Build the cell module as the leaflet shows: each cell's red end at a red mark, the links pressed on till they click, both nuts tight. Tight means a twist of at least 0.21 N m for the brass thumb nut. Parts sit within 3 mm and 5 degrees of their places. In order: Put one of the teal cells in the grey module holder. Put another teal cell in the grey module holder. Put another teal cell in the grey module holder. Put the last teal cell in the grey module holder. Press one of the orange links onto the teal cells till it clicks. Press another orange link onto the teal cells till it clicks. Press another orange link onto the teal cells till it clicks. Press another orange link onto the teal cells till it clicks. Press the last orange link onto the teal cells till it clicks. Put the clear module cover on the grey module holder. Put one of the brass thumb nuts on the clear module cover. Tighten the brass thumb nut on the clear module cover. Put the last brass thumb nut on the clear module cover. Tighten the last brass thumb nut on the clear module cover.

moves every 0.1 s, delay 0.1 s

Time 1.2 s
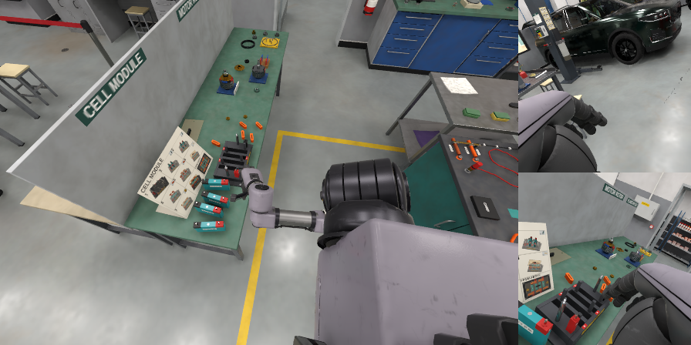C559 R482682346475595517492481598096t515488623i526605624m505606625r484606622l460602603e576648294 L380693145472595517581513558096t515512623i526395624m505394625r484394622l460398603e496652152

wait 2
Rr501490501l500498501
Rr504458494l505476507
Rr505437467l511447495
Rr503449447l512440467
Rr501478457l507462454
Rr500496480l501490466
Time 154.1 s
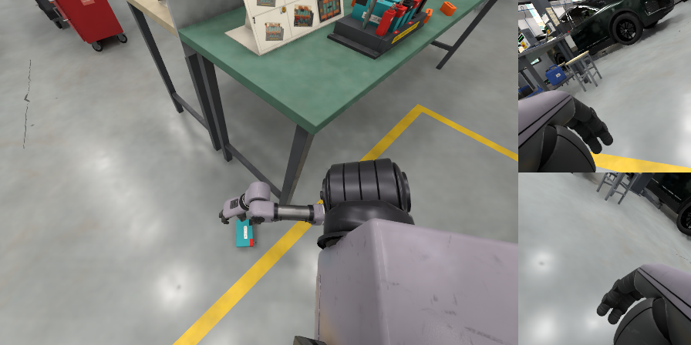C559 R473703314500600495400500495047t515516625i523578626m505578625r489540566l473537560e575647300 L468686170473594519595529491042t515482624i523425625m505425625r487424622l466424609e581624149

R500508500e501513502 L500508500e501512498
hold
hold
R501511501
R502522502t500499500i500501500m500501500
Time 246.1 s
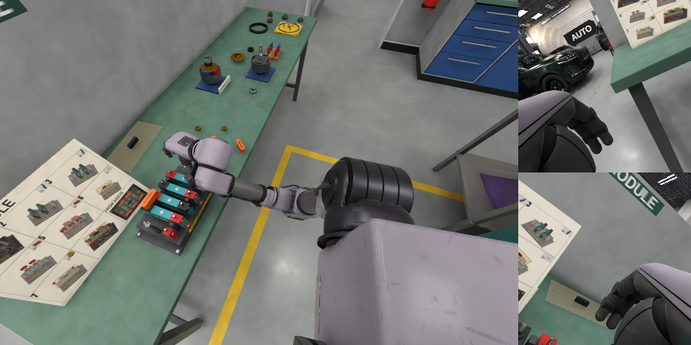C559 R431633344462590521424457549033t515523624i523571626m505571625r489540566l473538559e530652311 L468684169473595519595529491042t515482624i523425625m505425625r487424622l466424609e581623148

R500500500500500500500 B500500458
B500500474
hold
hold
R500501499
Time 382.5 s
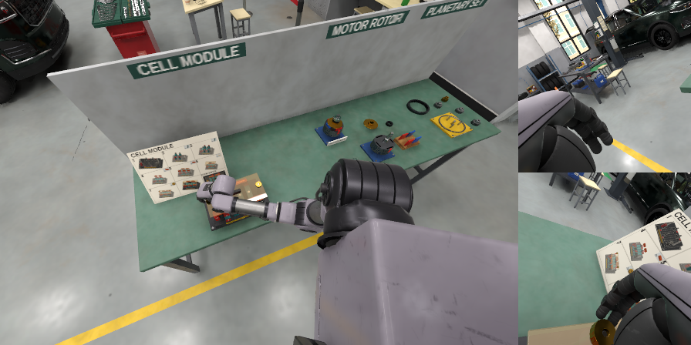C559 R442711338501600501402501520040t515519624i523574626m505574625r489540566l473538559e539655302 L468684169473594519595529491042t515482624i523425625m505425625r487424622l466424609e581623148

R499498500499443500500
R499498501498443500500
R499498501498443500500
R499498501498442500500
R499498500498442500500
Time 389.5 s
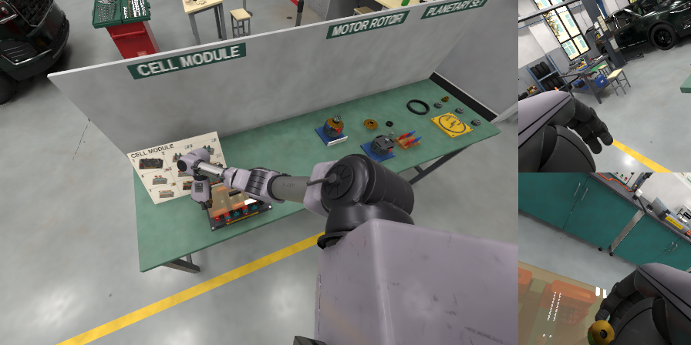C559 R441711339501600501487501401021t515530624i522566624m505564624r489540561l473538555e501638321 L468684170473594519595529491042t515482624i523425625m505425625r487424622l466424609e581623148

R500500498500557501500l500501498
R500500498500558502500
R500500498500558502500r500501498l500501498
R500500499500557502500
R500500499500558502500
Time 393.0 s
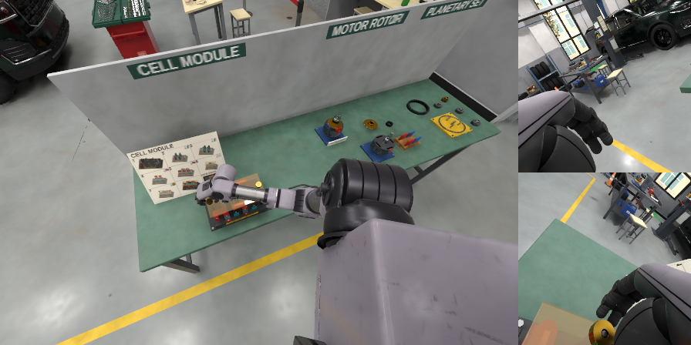C559 R442711338501600502402501480039t515520624i523575625m505574625r489540566l473538559e539652312 L468684170473594519595529491042t515482624i523425625m505425625r487424622l466424609e581623148

R499499501498442500500
R499499501498442500500t499502500i500497500m500497500
R499499500499442500500t499506500i499494500m500493500
R500498499499455500500t500509500i500499500m500490500
R503499500499477499500t500504500i500495499m500499500
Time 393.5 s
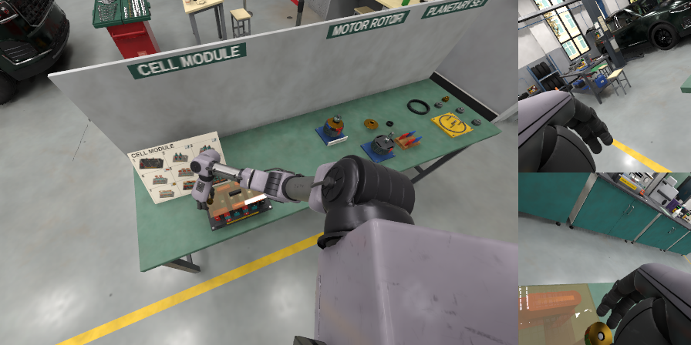C559 R441711338499600501466501406035t515523624i523576626m505569625r489540566l473538559e516644323 L468684169473594519595529491042t515482624i523425625m505425625r487424622l466424609e581623148

Rt501504499i500498499m500502499r500500498l500500499
Rt501509498i499492499m500498499r500500497l500500498
Rt501510498m500495499r500500497l500500497
Rt501511498i500494499m500495499r500500497
R500500499500504500500t501512497i500496499m500495499l500501498
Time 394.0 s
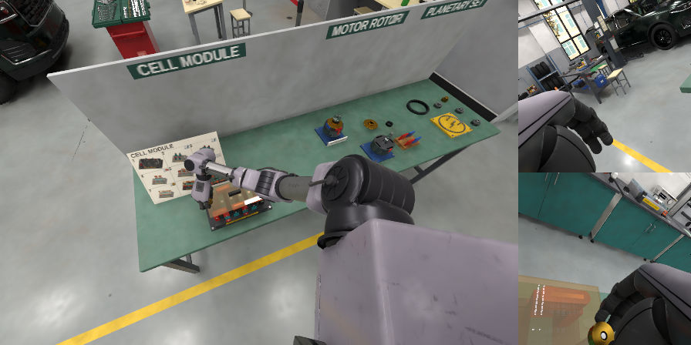C559 R442711338500600501478501402024t515527624i522567625m505566624r489540563l473538557e509641322 L468684170473594519595529491042t515482624i523425625m505425625r487424622l466424609e581623148

R500500500500524500500t501513497m500495499r500501498
R500501500500544500500t502514496i500496499m500494498l500501498
R501501499500555501500t502515496i500494499r500501499
R500500498500558501500t503516496i499493499m500493498r500500499
R500500498500557501500t503517495i499492498
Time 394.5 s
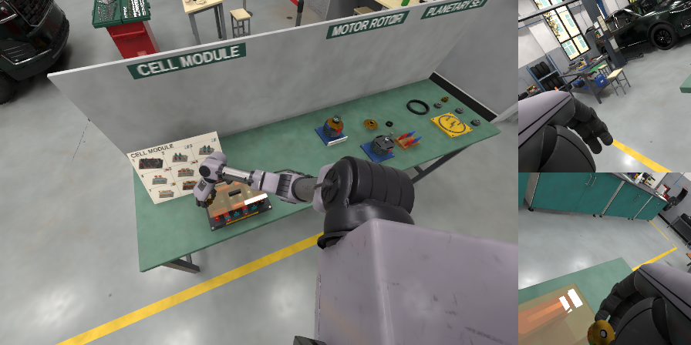C559 R442711339501600501425502434022t514529624i522566625m505565624r488541561l473539554e525646323 L468684170473594519595529491042t515482624i523425625m505425625r487424622l466424609e581623148

R500500498500557502500t503518495i499491498m500492498r500500499
R500501499501558502500t503519494m500491497r500501499l500500499
R500501499501558501500t503520493i499490497r500501498
R500500499501558501500t503521493m500490496
R500501499501558501500t504522493i499489497l500501499
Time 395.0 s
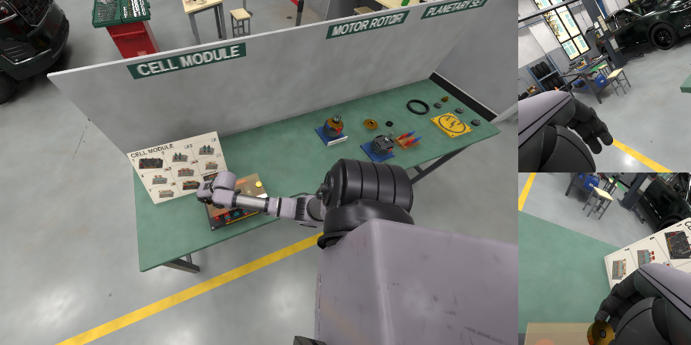C559 R442711339501600500405501531021t514530624i522566625m505564625r488542559l473539553e540654305 L468684170473594519595529491042t515482624i523425625m505425625r487424622l466424609e581623148

R500501499501558500500t504523492i499488497m500489496r500500499
R500500499501558500500t504524491m500489495r500501499l500501499
R500501499501557500500t503523492r500501498l500500499
R500501500501559500500t503522492m500490496l500500499
R499501500501558499500
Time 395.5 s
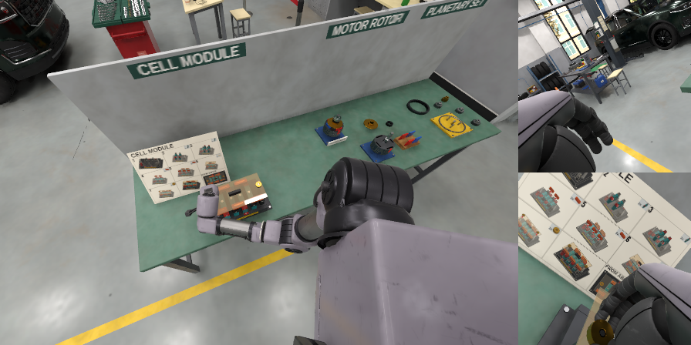C559 R442711338499600499479501598020t515530624i522566625m505564624r488543556l472540552e527656287 L468684170473594519595529491042t515482624i523425625m505425625r487424622l466424609e581623148

R500501500501556499500t503521493i499489497m500491497
R500500500501558499500t503520494i499490497m500492497
R500501500500558499500t502515496i499493498m500494498
R501501500500557499500t501505499i500497499m500498499
R501500500500550499500t500500499i500501500m500501500
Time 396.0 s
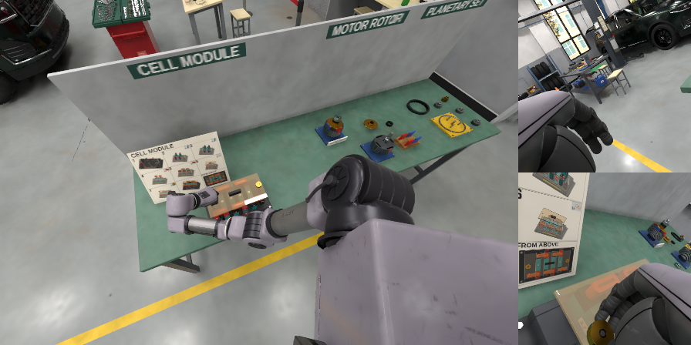C559 R441711338499600500573500568021t515529624i522566625m505564625r488543556l472540551e499647289 L468684170473594519595529491042t515482624i523425625m505425625r487424622l466424609e581623148

R501500500500512499500t500500499
R501501500499471499500t501500500i500501500m500501500
R502501499500448499500t501500500i500501500
R501500500500442500500t500498500i500503500m500503500
R500500500500442500500t500493500i501507500m500507500r500499503l500499502
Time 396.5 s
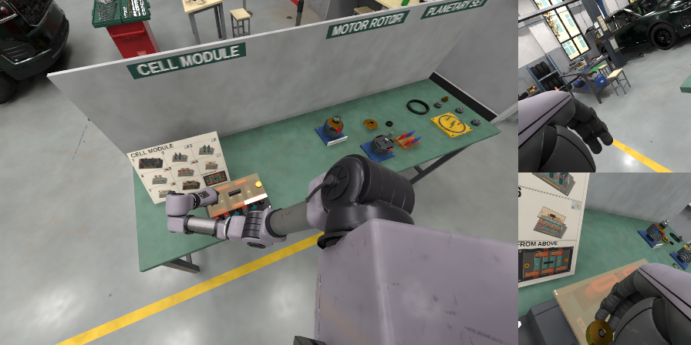C559 R441711338501600500557500582026t515527624i522569625m505566625r488543556l472540551e499647289 L468684169473594519595529491042t515482624i523425625m505425625r487424622l466424609e581623148

R500500501500442501500t500491500i501508500m500508500r500499505l500499504
R500500500500443501500t500494500m500505500r500499505l501498505
R501500500501442501500t500498500r500499505l500499505
R500500500500442501500r500499505l500499504
R500500501500443501500r500499504
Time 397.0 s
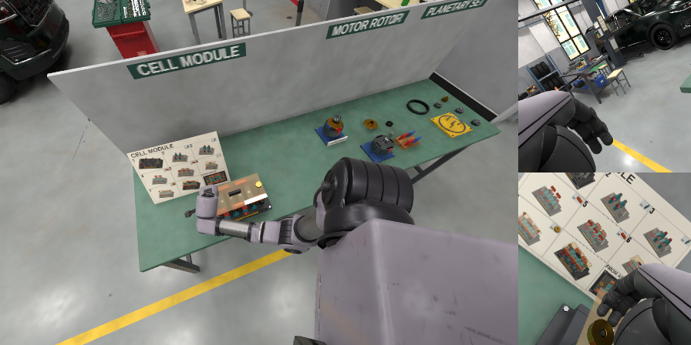C559 R442711338501600501459500591042t515519624i523577625m505574625r489541563l473538557e526656287 L468684170473594519595529491042t515482624i523425625m505425625r487424622l466424609e581623148

R500500501500442501500i500499501
R501500500499443501500
R500500500499443501500i500498500
R500500501499442501500t500504500i500498499m500498500
R500500501499442500500t500509499i500495499m500496500r500500498l500501498
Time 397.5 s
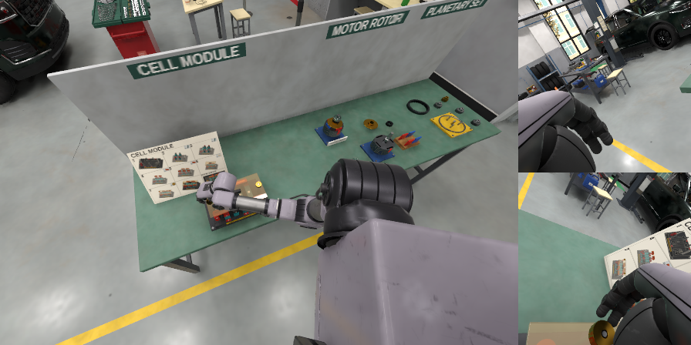C559 R442712338501600501401501510040t516520624i523575626m505574625r489541566l473537559e540654304 L468684170473594519595529491042t515482624i523425625m505425625r487424622l466424609e581623148

R500500501499443500500t500512498i500494499m500494499r500500497l500500497
R499499500498442500500t498496501i500500501m500502501r500500501l500500501
R499499500498443500500t498494502i500501501m500501501
R498499501498443500500i500498501
R500499500498447500500t499499500i500499500
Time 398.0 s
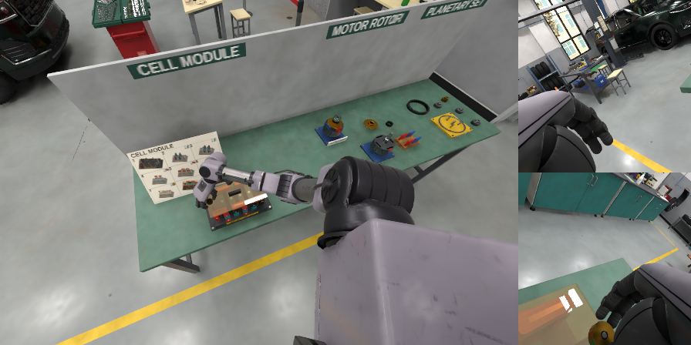C559 R441711338500600502441502419035t515523624i523575626m505572625r489540566l473538559e526646322 L468684170473594519595529491042t515482624i523425625m505425625r487424622l466424609e581623148

R502499499498466500500t500512497i499490498m500495498r500500499l500500499
R505500500499486499500t502524493i499483496m500490496r500500497l500500497
R503500500500497499500t503531490i499483496m500486495
R499500498t504526491r500500497l500500498
Rt504526490i499488496m500488496r500500497l500500498
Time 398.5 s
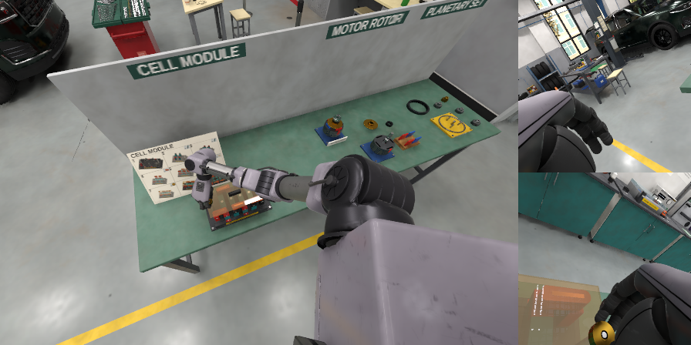C559 R442711339500600500478500402021t514529623i522566624m505566623r489541563l473538557e509641322 L468684170473594519595529491042t515482624i523425625m505425625r487424622l466424609e581623148

R499500498500503500500t505527490i499488496l500500498
R499500499500520500500r500500497l500500498
R499501499500539500500l500501498
R500501499500549500500m500490496r500501497l500501498
R500500499500552501500
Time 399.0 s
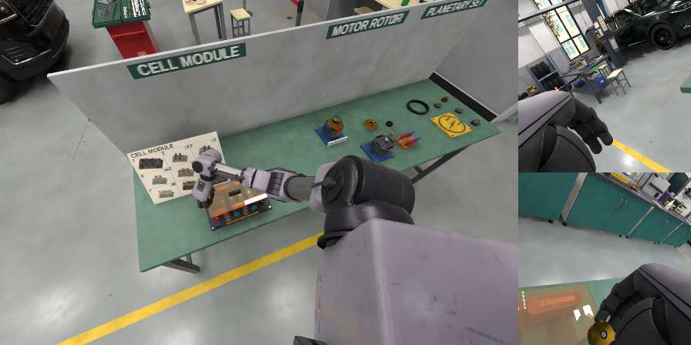C559 R442711339501600501445501416021t514530623i522566624m505565624r488541559l473538554e517644323 L468684170473594519595529491042t515482624i523425625m505425625r487424622l466424609e581623148

R500501498500552501500r500501498l500501498
R500501499500551501500
R500501499500551501500t504526490r500501498
R500501499501551501500
R500500499501551501500
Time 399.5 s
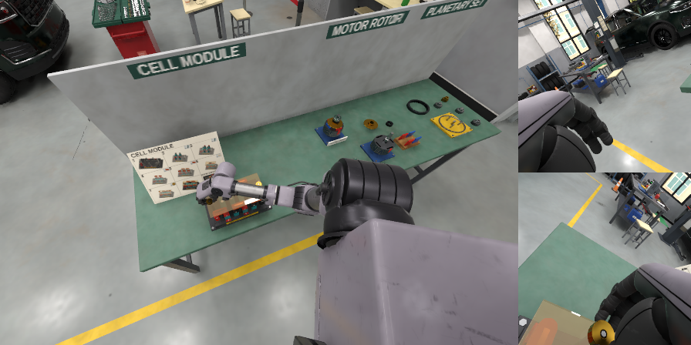C559 R442711338501600500400501494021t514530623i522566624m505565624r488542556l472539552e539651314 L468684170473594519595529491042t515482624i523425625m505425625r487424622l466424609e581623148

R500501499501550501500
R500501500501551501500
R500501500501551500500
R500501500501550500500
R500501500501551500500
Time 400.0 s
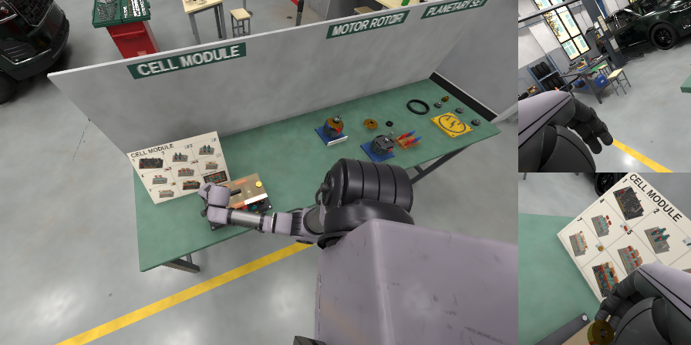C559 R442711338500600499433501574020t514530623i522566624m505565624r488543555l472539552e536656293 L468684169473594519595529491042t515482624i523425625m505425625r487424622l466424609e581623148

R500501500501552500500
R500500500501548499500
R501500500501531499500
R501500501501511499500
hold
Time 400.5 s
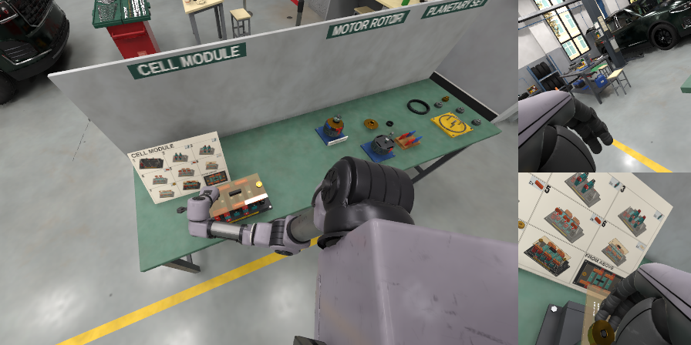C559 R441711338500600500499500600020t512531623i522566624m505565624r488543555l472539552e519655285 L468684170473594519595529491042t515482624i523425625m505425625r487424622l466424609e581623148

hold
R501501501500519500500
R501501500500537500500
R500500500500545500500
R501500500500543500500t508526490i499487496l500501499
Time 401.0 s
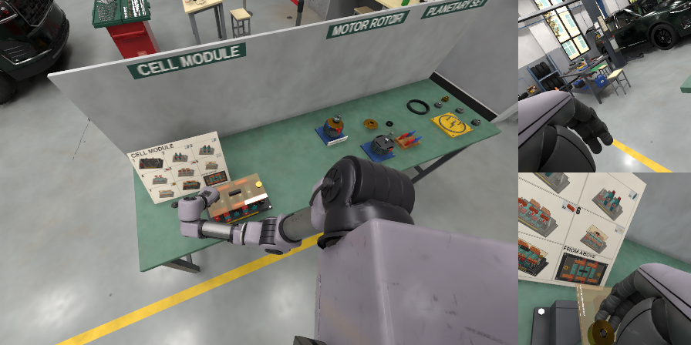C559 R441711338500600500532500595020t511531623i522566624m505565624r488543555l472539552e512652286 L468684170473594519595529491042t515482624i523425625m505425625r487424622l466424609e581623148

R501500500500528499500
R501500500500511499500
Rt512526490m500488495
hold
R501500500500503500500
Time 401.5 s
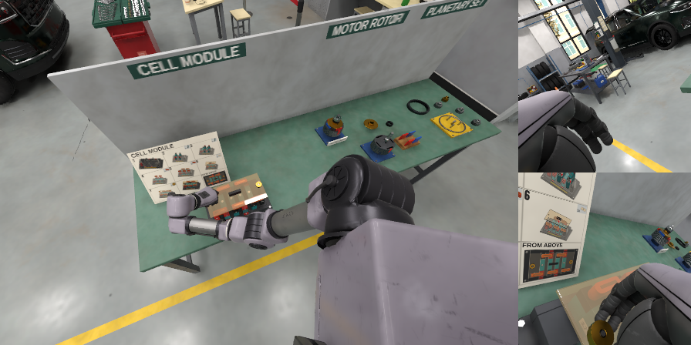C559 R441711338500600501562499579020t509531623i522566624m505565624r488543555l472540551e500648288 L468684170473594519595529491042t515482624i523425625m505425625r487424622l466424609e581623148

R501500500500520500500t513526490
R501500500500536500500
R499500501500529500500t513526490i499485496m500492497
R498499503500512500500m500497499
hold
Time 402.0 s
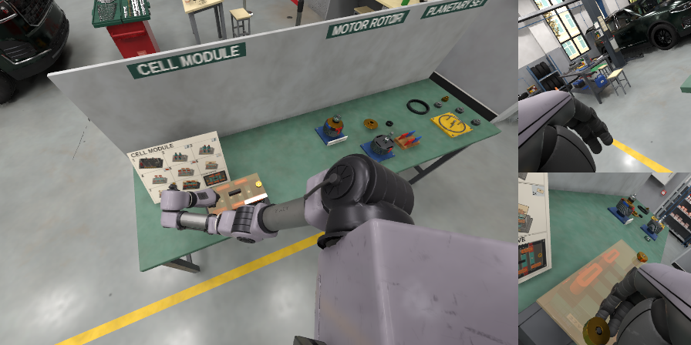C559 R442712337501600500585499552016t510533622i522566625m505560622r488543555l472540551e492642292 L468684169473594519595529491042t515482624i523425625m505425625r487424622l466424609e581623148

hold
R498499504500498501500t510518493i499488496
R498499504500495501500t504506499i500496499m500499500
R498499504500493501500t500499500i500501500m500501500
R498499504501493501500
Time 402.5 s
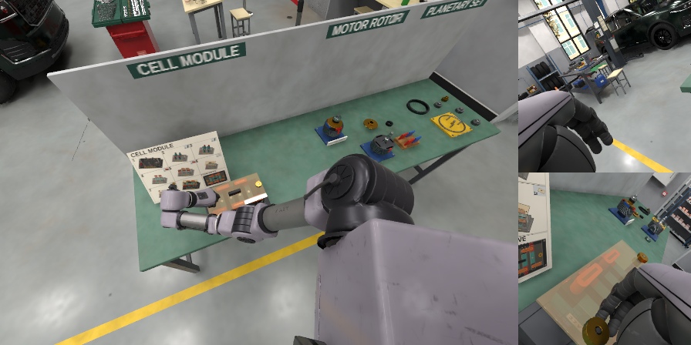C559 R442711337501600500583499555017t510532623i522567625m505560622r488543555l472540551e492642292 L468684169473594519595529491042t515482624i523425625m505425625r487424622l466424609e581623148

R498499503501494501500t501500500i500501500m500501500
R498497502500496501500t502502500
R497487502501496502500t502500500i500502500m500502500
R497478502503495503500m500502500
R497474502505491506500t503495499i500505500m500506500r500499502l500499501
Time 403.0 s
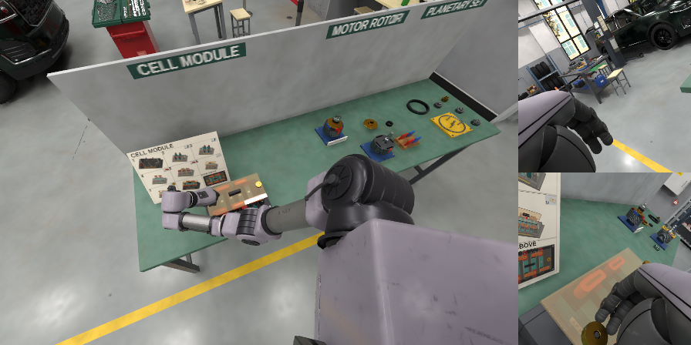C559 R441708338499600502578499562022t509529623i522569625m505563622r488543555l472540551e495644291 L468684169473594519595529491042t515482624i523425625m505425625r487424622l466424609e581623148

R498478501507487508500t503496501i500502500m500505502r500499505l500499504
R499483500509485510500t503492501i500505500m500508502r500499505l500499505
R499488500509485510500t503495501m500506502r500499505l500499505
R499491500509485510500t502493501i501506500m500508501r500499505l500499504
R499492501510485510500t501497501i500502501m500503501r500499505l500499504
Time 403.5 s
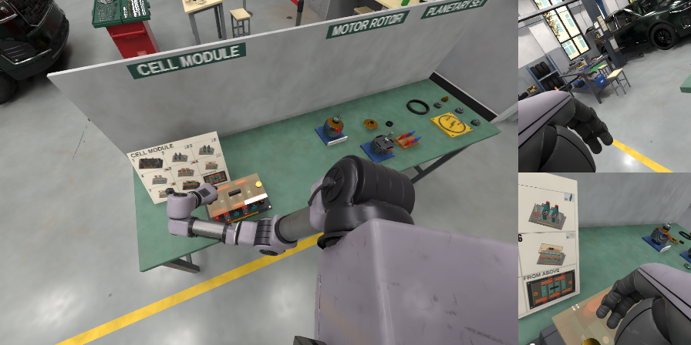C559 R440699339483598513562501578037t514522624i523575625m505572625r489541562l473539556e507651285 L468684170473594519595529491042t515482624i523425625m505425625r487424622l466424609e581623148

R500494500510484509500t501495500i500504500m500505500
R501494500509484508500t500498500i500501500m500502500
R502494499508484506500t500496500i500503500m500504500
R502493499508483503500t500498500i500501500m500502500
R503493498508482499500t500497500i500502500m500503500
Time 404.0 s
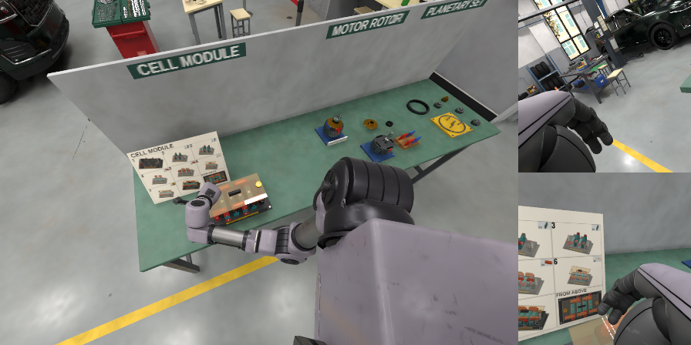C559 R440695339465592520537494593048t515516624i523579625m505578625r489540566l473538559e523655279 L468684170473594519595529491042t515482624i523425625m505425625r487424622l466424609e581623148

R505492498508482497500i500501500
R507492497507482496500t500497500i500502500m500502500
R508493496507483496500i500501500
R510493494507483496500t500497500i500502500m500502500
R512492493507482496500t500499500i500501500
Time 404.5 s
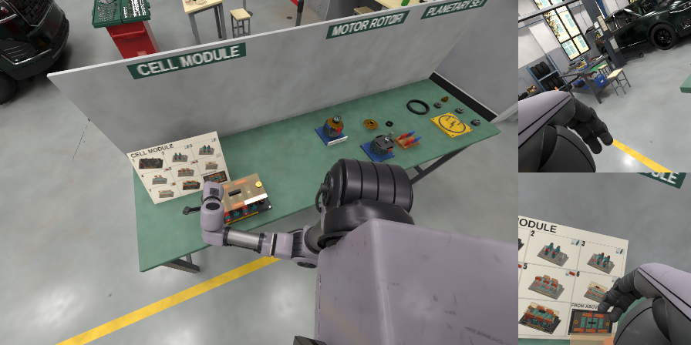C559 R443691337464591521505479598054t515513624i524581625m505581625r489540566l473538559e535657277 L468684170473594519595529491042t515482624i523425625m505425625r487424622l466424609e581623148

R514492492506482496500t500498500i500502500m500503500
R516492492506482496500m500502500
R518492490507482495500t500497500i500503500m500503500
R518493489506483494500t500499500i500501500m500501500
R519493488506483492500t500498500i500502500m500502500
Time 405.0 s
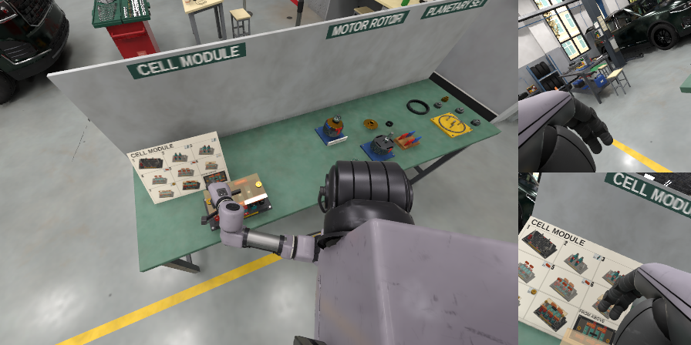C559 R451686333466592521471469590060t515510624i524584625m505584625r489540566l473538559e550656275 L468684170473594519595529491042t515482624i523425625m505425625r487424622l466424609e581623148

R520493488506484492500
R522493487506483493500
R523493487506482494500
R524495488505483496500
R524497488504483498500
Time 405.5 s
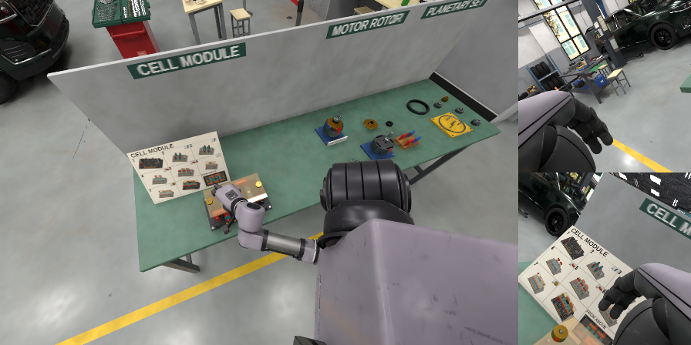C559 R462683326471593521441465572062t514508624i524585625m505586625r489540566l473538559e565652270 L468684170473594519595529491042t515482624i523425625m505425625r487424622l466424609e581623148

R519502490502486500500
R514505493501490501500
R506504496
hold
hold
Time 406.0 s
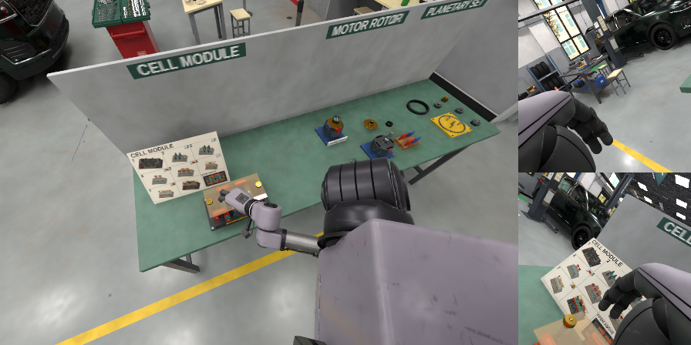C559 R470684322468593519429463560062t514508624i524585625m505586625r489540566l473538559e579646272 L468684170473594519595529491042t515482624i523425625m505425625r487424622l466424609e581623148

R500500500500500500500
hold
hold
hold
hold
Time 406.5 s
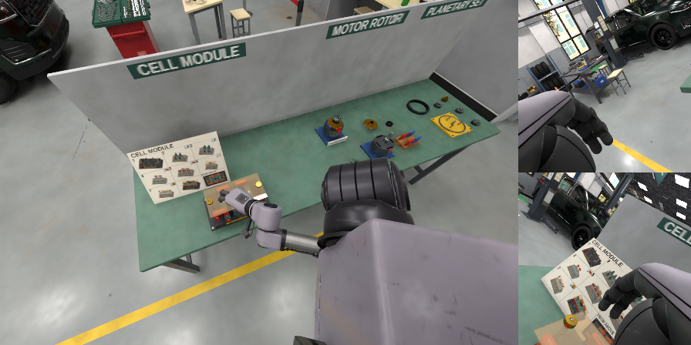C559 R470684322468593519429463560062t514508624i524585625m505586625r489540566l473538559e579646272 L468684170473594519595529491042t515482624i523425625m505425625r487424622l466424609e581623148

hold
hold
hold
